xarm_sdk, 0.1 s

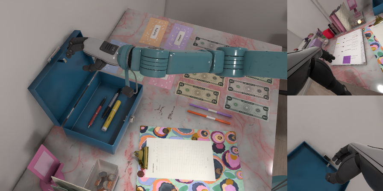R 682 -619 238, 47 -50 -72, 50 -53 69, 40, tips 15 21 125, 21 77 126, 4 75 126. L 407 -40 160, 0 0 -100, -100 0 0, 96, tips 15 12 123, 21 -106 124, 4 -106 125. Camera 775 -65 815, -28 -52 -80, -90 43 4
right.set_servo_cartesian([681.6, -619.2, 238.4, 136.4, 0.0, 43.2])
right.set_gripper_position(353)
right.move_thumb(15.1, 20.9, 124.5)
right.move_index(21.1, 76.8, 125.6)
right.move_middle(4.1, 74.7, 125.6)
left.set_servo_cartesian([407.5, -39.5, 160.0, -180.0, 0.0, -90.0])
left.set_gripper_position(850)
left.move_thumb(15.2, 12.0, 123.1)
left.move_index(21.2, -105.7, 124.2)
left.move_middle(4.1, -106.2, 125.3)

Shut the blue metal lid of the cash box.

right.set_servo_cartesian([698.2, -623.9, 244.4, 131.4, 0.0, 43.2])
right.set_gripper_position(297)
right.move_thumb(15.1, 22.9, 124.5)
right.move_index(21.1, 70.8, 125.6)
right.move_middle(4.1, 69.7, 125.6)
left.set_servo_cartesian([407.6, -39.6, 160.0, -180.0, 0.0, -90.0])
